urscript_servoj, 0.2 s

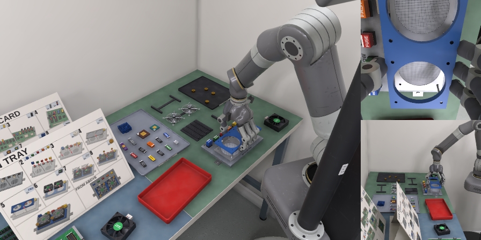R joints -79 22 -63 132 15 50 136, 410 142 78, -1 -2 -100, -88 -47 2, 85, tips 0 -56 176, 30 52 178, 0 53 178, -30 53 178. Torso joints 737. Base. Camera -386 576 885, 75 -19 -63, -27 -96 -3
servoj([-1.3816, 0.3847, -1.0918, 2.2958, 0.2603, 0.8652, 2.3733])
rq_move(113)
set_thumb([0.000, -0.056, 0.176])
set_index([0.030, 0.052, 0.178])
set_middle([0.000, 0.053, 0.178])
set_ring([-0.030, 0.053, 0.178])
set_torso([0.737])
set_base([0.000, 0.000, 0.0000])

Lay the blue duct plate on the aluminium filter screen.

servoj([-1.3792, 0.3844, -1.0899, 2.2953, 0.2610, 0.8659, 2.3697])
rq_move(137)
set_thumb([0.000, -0.042, 0.175])
set_index([0.030, 0.045, 0.177])
set_middle([0.000, 0.045, 0.178])
set_ring([-0.030, 0.044, 0.178])
set_base([0.000, 0.000, -0.0003])
